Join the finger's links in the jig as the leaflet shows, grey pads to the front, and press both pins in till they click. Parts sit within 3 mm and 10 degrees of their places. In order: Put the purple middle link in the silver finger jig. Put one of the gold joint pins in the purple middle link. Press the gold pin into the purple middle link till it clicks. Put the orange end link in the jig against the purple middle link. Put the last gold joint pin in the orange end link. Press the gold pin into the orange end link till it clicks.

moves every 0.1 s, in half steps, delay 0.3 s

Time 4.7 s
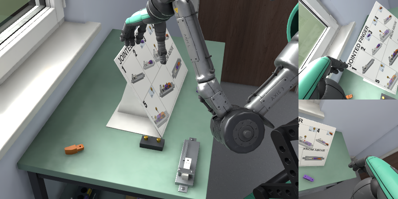C537 R584595514501600500442501582096t515488623i521606624m504606625r487607622l472604602e661558552 L502608446499600500558500418096t515512623i521394624m504394625r487393622l472396602e551628394

Li501500500r500505501
Lm501500500r500528499l501515506
Li502500500m502500500r501560478l505546502
Lr502559452l507563478
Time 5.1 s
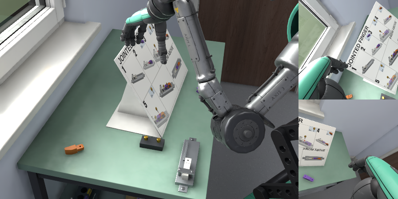C537 R585595514501600500442501582096t515488623i521606624m504606625r487607622l472604602e661558552 L502608446499600500558500418096t515512623i521394624m504394625r487393622l472396602e551628394

Lr504535447l506548454
Ll503520458
Ll501502479
Lr500500498l500499493
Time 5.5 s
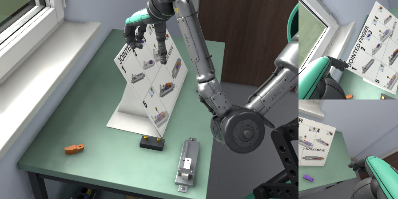C537 R585595514501600500442501582096t515488623i521606624m504606625r487607622l472604602e661558552 L502608446499600500558500418096t515512623i523394624m506394625r490458589l477453595e551628394

L504502504t500496501i501507501m500504500r500500499
L511512516t500490501i501513501m500510500e509500486
L521526531500498500500t500489501i500514501m500512500e519498471
L538540548t500487500i500512500m500512500l501500499e528494459
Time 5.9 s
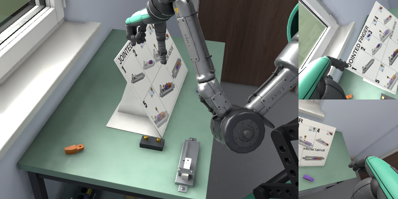C537 R585595514501600500442501582096t515488623i521606624m504606625r487607622l472604602e661558552 L502608446499600500558500418096t515512623i523395624m506394625r490460567l478462562e551628394

L549552564500498500500t500488500i500511500m500512500e528494459
L551556570500496500500t500487500i500511500m500512500e521500475
L551558572502496500500t500486500i500511500m500512500e516508491
L551558572t500488500i500510500m500512500
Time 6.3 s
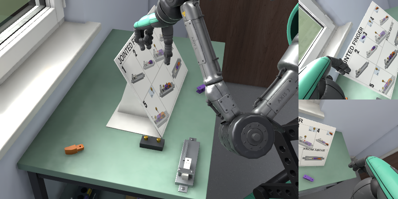C537 R585595514501600500442501582096t515488623i521606624m504606625r487607622l472604602e661557552 L508615454499600500559500419074t515498624i524412626m506408625r490460566l479461560e555628389

L551558572502498500500t500491500i500505500m501505500
L551558570502496500500t500498500i500503500m501505500
L553558570502496500500t500498500m500503500e491504516
L553556572t500497499i500504499m500504499e481502523
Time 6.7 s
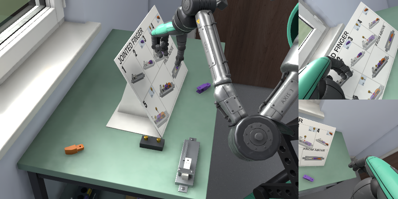C537 R585595514501600500442501582096t515488623i521606624m504606625r487607622l472604602e661557552 L519628470499600500560500420044t515483624i524425626m506423625r490460566l479461560e558628385

L551556574500498500500t499500500i500501500m500501500e471496529
L549556572500496500500t500497500i500502500m500502500
L549556572502496500500t500501500i500499500m500500501
L551558572
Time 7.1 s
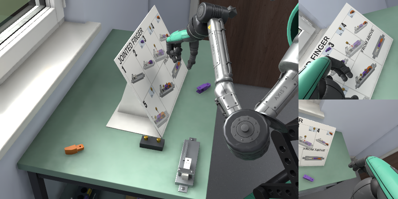C537 R585595514501600500442501582096t515488623i521606624m504606625r487607622l472604602e661558552 L530641485500600500562500422037t515479624i524428625m506427625r490460566l479461560e555628388

L551558574502498500500t500501500
L551556574502496500500
L551558572
L551560570502496502500
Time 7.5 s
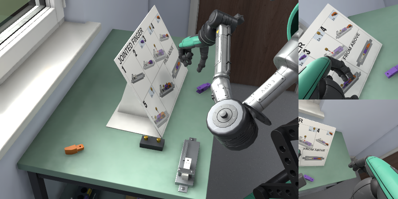C537 R585595514501600500442501582096t515488623i521606624m504606625r487607622l472604602e661557552 L541653500500600499564499423038t515479624i524428625m506427626r490460566l479461560e550630398

L545562560
L532560547500498500500
L521554531500498500500
L511540514
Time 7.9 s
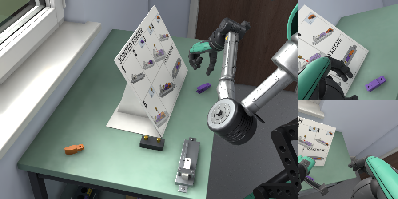C537 R585595514501600500442501582096t515488623i521606624m504606625r487607622l472604602e661557552 L552666516500600500566500425038t515480624i524427625m506427626r490460566l479461560e554641414

L502524504
L500510500
L500502500
hold
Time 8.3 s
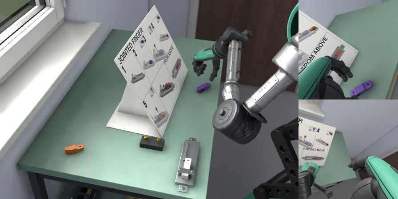C537 R585595514501600500442501582096t515488623i521606624m504606625r487607622l472604602e661557552 L555677521500600500567500426038t515480624i524427625m506427626r490460566l479461560e559646420

hold
L500508500
L500518502
L500528504
L498532504500502500500
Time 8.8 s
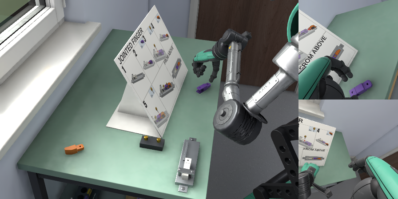C537 R585595514501600500442501582096t515488623i521606624m504606625r487607622l472604602e661558552 L555678521500600500567500426038t515480624i524427625m506427626r490460566l479461560e559646420

L498534504
L500532502
L500524502
L500514502
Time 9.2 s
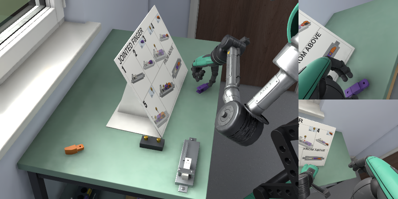C537 R585595514501600500442501582096t515488623i521606624m504606625r487607622l472604602e661558552 L555684522500600500566500425038t515480624i524427625m506427626r490460566l479461560e561647419

L500506500
hold
hold
hold
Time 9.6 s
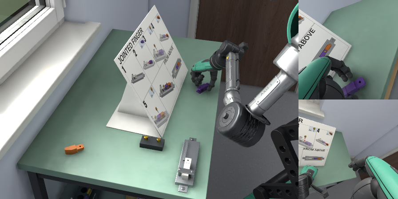C537 R585595514501600500442501582096t515488623i521606624m504606625r487607622l472604602e661558552 L555689523500600500566500425038t515480624i524427625m506427626r490460566l479461560e562647419

Lt500495500i500504500m500506499
hold
Li500504500m500506499
Lt500496500i500504500m500505500
Li500504500m500504500
Lt500497500i500504500m500504500
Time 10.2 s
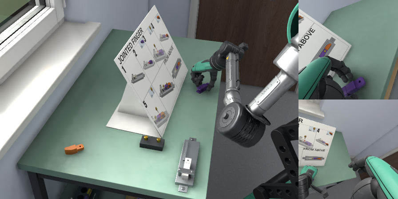C537 R585595514501600500442501582096t515488623i521606624m504606625r487607622l472604602e661558552 L555689522500600500566500425031t515476624i524430625m506431625r490460566l479461560e562647419

Lt500496500i500504500m500504500
Lt500496500i500504500m500504500
Lt500496500i500504500m500504500
Lt500496500i500504500m500505500
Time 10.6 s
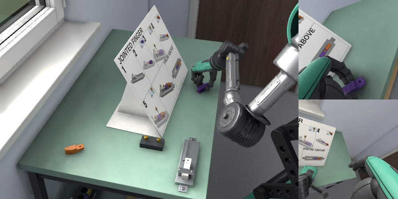C537 R585595514501600500442501582096t515488623i521606624m504606625r487607622l472604602e661558552 L555689522500600500566500425022t515473624i524435625m506436625r490460566l479461560e562647419

Lt500501500i500505500m500499500
Lt500495499i500501500m500502499
Lt501487496i499504498m499505497r500500498l500499498
Lt502479493i498506497m499509496r500500497l501500497
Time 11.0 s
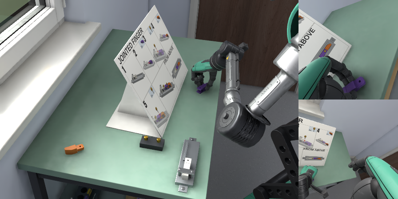C537 R585595514501600500442501582096t515488623i521606624m504606625r487607622l472604602e661558552 L555689522500600500566500425016t515470625i524439625m507440626r490460566l479461560e562647419

L500494500t502480493i498508497m499509496r500500497l501500497
L500486500i498509497m500510496r500500497l501500497
L498466492500508500500i499510497r500500497
L495442478500520500500r500500497l500500498
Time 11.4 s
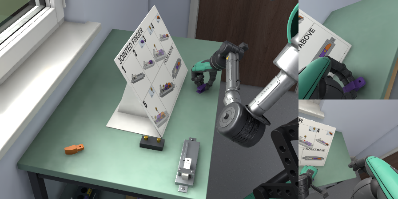C537 R585595514501600500442501582096t515488623i521606624m504606625r487607622l472604602e661558552 L555689522500600500566500425014t515468624i524439625m506440625r490460564l479461558e562647419

L490438458500534500500r500500497l500500498
L485454439500550500500
L481470427500562500500r500499497l500499498
L480482419500566498500
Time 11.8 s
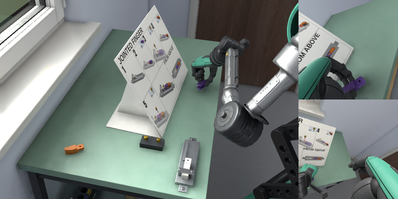C537 R585595514501600500442501582096t515488623i521606624m504606625r487607622l472604602e661558552 L554682520500600500561500421013t515468624i524440625m507440625r490460561l479461555e559645416

L480490417500566498500
L482496417500566498500r499499499l500499499
L482498423500562498500
L483498433500554498500
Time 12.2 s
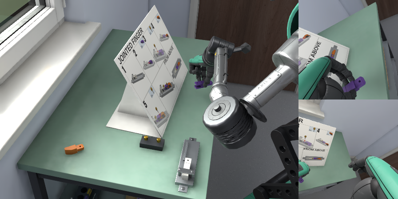C537 R585595514501600500442501582096t515488623i521606624m504606625r487607622l472604602e661558552 L551674505499600500523500403013t515468624i524440625m507440625r490459558l479460553e547625397

L483498441500548498500r500499499l500499499
Re500502500 L481500441500548498500e496424506
L481500437500550500500e508460494
L481498433500554500500e509472488
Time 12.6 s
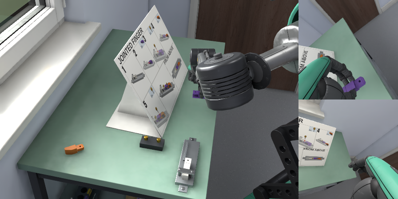C537 R585595514501600500442501582096t515488623i521606624m504606625r487607622l472604602e661558552 L548673489499600500478500403013t515468624i524440625m507440625r490459557l478459552e538590390

L481500425500560498500
L480500421500564498500
L480500419500566498500
L480500417498566498500
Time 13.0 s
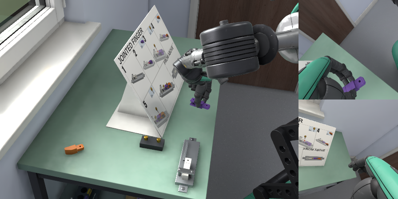C537 R585595514501600500442501582096t515488623i521606624m504606625r487607622l472604602e661558552 L544673476499600500444499417013t515468624i524440625m507440625r490458556l478458551e538577390

L478502415498566500500
L478504415498566500500
L480508417498566500500
L480514423498562500500
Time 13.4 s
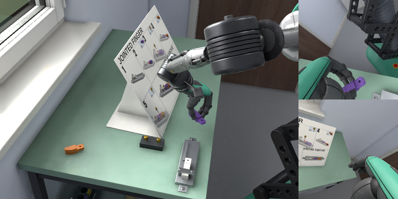C537 R585595514501600500442501582096t515488623i521606624m504606625r487607622l472604602e661558552 L540673459499600501412500453013t515468624i524440625m507440625r490458556l478458551e540574389

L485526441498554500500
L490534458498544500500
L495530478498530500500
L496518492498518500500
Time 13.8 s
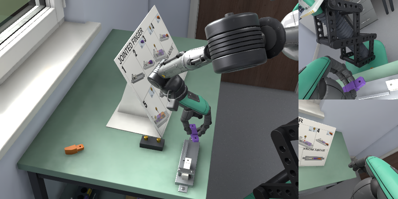C537 R585595514501600500442501582096t515488623i521606624m504606625r487607622l472604602e661558552 L536675441499600501400499499013t515468624i524440625m507440625r490458556l478458551e540573389

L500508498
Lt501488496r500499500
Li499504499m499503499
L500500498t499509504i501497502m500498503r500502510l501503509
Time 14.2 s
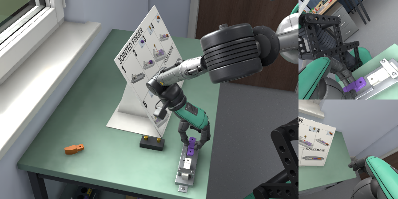C537 R585595514501600500442501582096t515488623i521606624m504606625r487607622l472604602e661558552 L534681436500600501403500523002t516461622i523444624m506444624r490458556l478458551e539579389

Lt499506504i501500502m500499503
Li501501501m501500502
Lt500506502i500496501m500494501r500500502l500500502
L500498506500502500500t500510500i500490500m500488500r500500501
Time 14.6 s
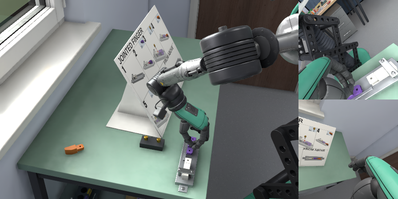C537 R585595514501600500442501582096t515488623i521606624m504606625r487607622l472604602e661558552 L535681436500600500403500523000t516456621i523445624m506448623r490458558l478459552e539580389

L503498514500504500500t500515500i500484500m500483500
L503498520500508500500t500514500i500486500m500485500
L503496522500508500500t500510500
L503496518500506500500
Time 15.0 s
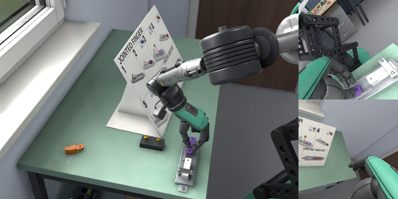C537 R585595514501600500442501582096t515488623i521606624m504606625r487607622l472604602e661558552 L535681436500600500403500524009t515465625i524441626m506442625r490460566l479461560e539580389

L503498512500504500500
L502498506500502500500
hold
L500500500
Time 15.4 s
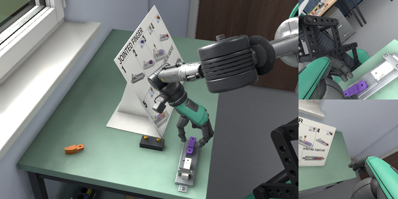C537 R585595514501600500442501582096t515488623i521606624m504606625r487607622l472604602e661558552 L535680440500600500404500529037t515479624i524428626m506427625r490460566l479461560e538585389

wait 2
L500506500
L500512500
L500518500
L500520500
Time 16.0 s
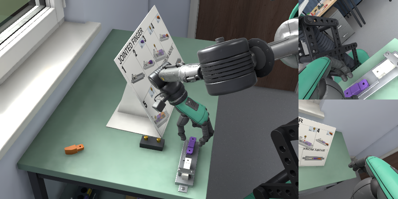C537 R585595514501600500442501582096t515488623i521606624m504606625r487607622l472604602e661558552 L535680441500600500404500530038t515479624i524427626m506427625r490460566l479461560e538586390

L502518500
L500510500
L500504500
hold
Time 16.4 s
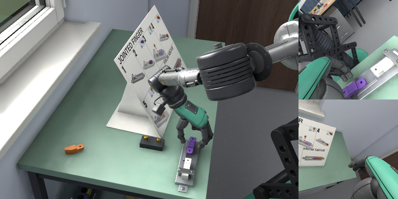C537 R585595514501600500442501582096t515488623i521606624m504606625r487607622l472604602e661558552 L535684441500600500404500530038t515479624i524427626m506427625r490460566l479461560e538589390

hold
Lt500495500i500506500m500505500
hold
Lt500495500i500506500m500505500
Lt500496500i500506500m500505500
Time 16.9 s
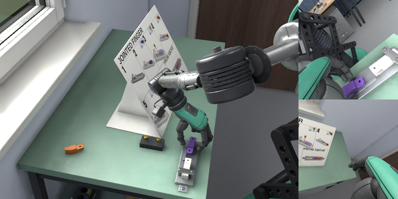C537 R585595514501600500442501582096t515488623i521606624m504606625r487607622l472604602e661558552 L535686441500600500404500530038t515479624i524427626m506427625r490460566l479461560e538590390

Lt500496500i500506500m500505500
Lt500496500i500506500m500505500
Lt500496500i500506500m500505500
Lt500496500i500507500m500505500
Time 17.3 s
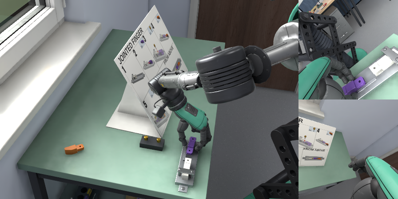C537 R585595514501600500442501582096t515488623i521606624m504606625r487607622l472604602e661558552 L535686441500600500404500530024t515473624i524436626m506434625r490460566l479461560e538590390

Lt500496500i500501499m500505500
Lt500501500m500503500
Lt500492498i499507498m500503499r500500499l500500499
Lt501485495i498512497m500505497r500500497l501500498
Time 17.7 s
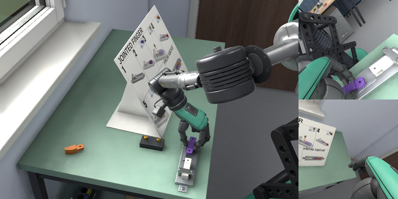C537 R585595514501600500442501582096t515488623i521606624m504606625r487607622l472604602e661558552 L535685441500600500404500530016t515470625i524440627m506439626r490460566l479461560e538590390

Lt502478493i497514496m500508496l501500497
Lt502480493m499509495r500500497
L498500498r500500497l501500497
L498500492500498500500m499508496r500500497
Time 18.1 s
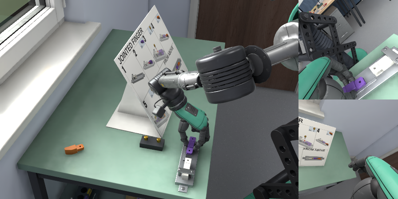C537 R585595514501600500442501582096t515488623i521606624m504606625r487607622l472604602e661558552 L535685441500600500404500530014t515469624i525441626m506440625r490460564l479461558e538590390

L497502486500494500500r500500497l501499498
L497502480500492502500r500500497l500500498
L497502480500494502500
L499502484500496500500r500499497l500500498
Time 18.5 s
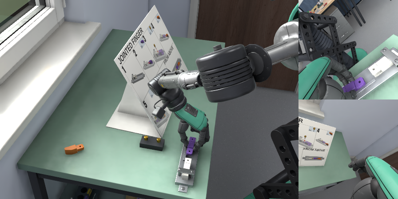C537 R585595514501600500442501582096t515488623i521606624m504606625r487607622l472604602e661558552 L535686440500600500404500528013t515468624i523441626m506441625r490460561l479461555e538590390

L500502490
L500502496502498500500
Lr499499499l500499499
L500502498500500500500
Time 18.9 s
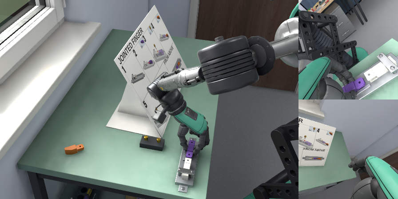C537 R585595514501600500442501582096t515488623i521606624m504606625r487607622l472604602e661558552 L535686436499600500403499524013t514469624i523441626m506441625r490460558l479461553e538585389

hold
Lr500499499l500499499
L500502496500498500500
L498502494
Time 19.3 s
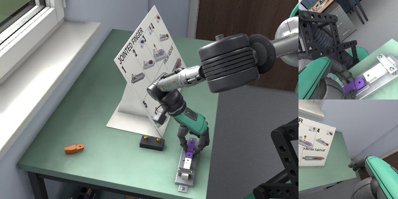C537 R585595514501600500442501582096t515488623i521606624m504606625r487607622l472604602e661558552 L535686436499600500403499524013t514469624i523441626m506441625r490459557l479460552e538584389

L498502492500498500500
L498502490
L497502488
L495502488
L495502488
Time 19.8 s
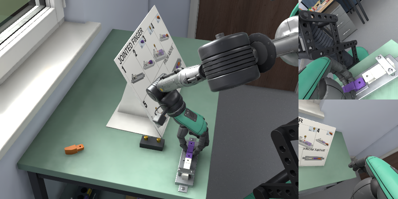C537 R585595514501600500442501582096t515488623i521606624m504606625r487607622l472604602e661558552 L534686435499600500403499522013t514469624i523441626m506441625r490458556l478459551e538583389

L497500488
L497500488
L497502488
L497502488
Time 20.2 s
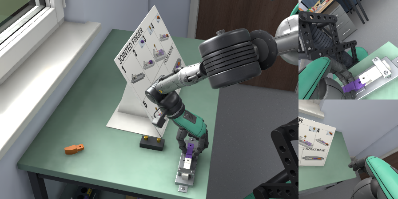C537 R585595514501600500442501582096t515488623i521606624m504606625r487607622l472604602e661558552 L533686433499600500402499522013t514469624i523441626m506441625r490458556l478459551e539581389

L498500490
hold
hold
hold
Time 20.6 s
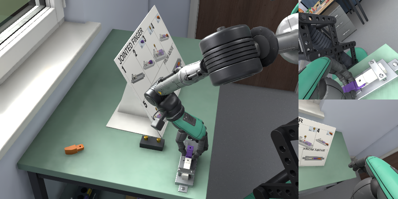C537 R585595514501600500442501582096t515488623i521606624m504606625r487607622l472604602e661558552 L533686430499600500402499522013t514469624i523441626m506441625r490458556l478459551e539580389

Lt502490497i499506498m500504498
Lt499500500i500501500m500501500
Lt500501500i500499500m500499500
Lt500501500i500498500m500498500
Lt500501500i500498500m500498500
Lt500502500i500497500m500497500
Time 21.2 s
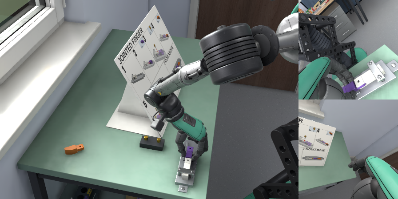C537 R585595514501600500442501582096t515488623i521606624m504606625r487607622l472604602e661558552 L533686430499600500402499522014t514470624i524441626m506440625r490458556l478459551e539579389

Lt501506500i500492499m500494500r500500503l500500502
Lt501504500i500493499r500501504l500501503
Lt501501500i500495499r500502508l501502506
Lt500499500i500499500l500501504
L500496500l500500503
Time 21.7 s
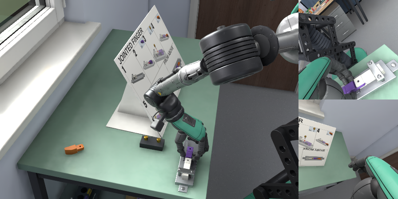C537 R585595514501600500442501582096t515488623i521606624m504606625r487607622l472604602e661558552 L533686430499600500402499522022t514473624i524436626m506436625r490458556l478459551e539579389

L500488500r500500502l500500502
L500472500r500500502
L498456500500498500500l501500502
L481452513500492500500
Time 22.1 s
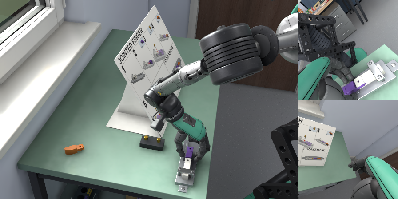C537 R585595514501600500442501582096t515488623i521606624m504606625r487607622l472604602e661558552 L533685430499600500402499522028t515474624i524432626m506433625r490460564l478460557e539579389

L453456534500482500500
L434472549498476498500l500501501
L424492555500474498500
L428514551500474500500
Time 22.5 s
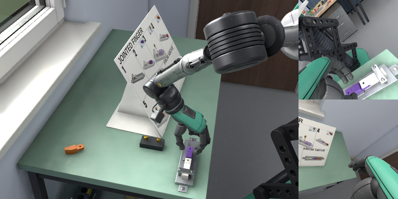C537 R585595514501600500442501582096t515488623i521606624m504606625r487607622l472604602e661558552 L531677431499600500402498520027t515474624i524432626m506432625r490460566l479460559e540573389

L442532543500476500500
L463542530500480500500
L481544517500486502500
L492536508500490502500
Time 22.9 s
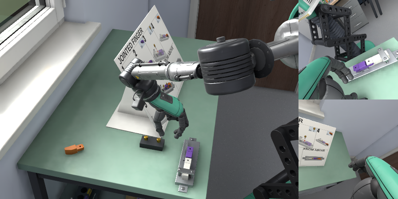C537 R585595514501600500442501582096t515488623i521606624m504606625r487607622l472604602e661558552 L516675442500600500400500501027t515474624i524432626m506432625r490460566l478461560e538589390

L498524502500494502500
L500514500500496502500
L500506500
hold
